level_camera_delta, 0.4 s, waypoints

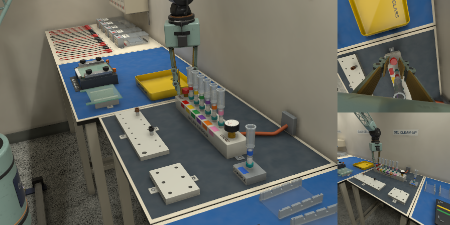R 26 514 1268, 1 100 0, 100 -1 -3, 36. Base. Camera 600, -3 44 90, 100 7 0

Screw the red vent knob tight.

R500500500500473500500 B500500500
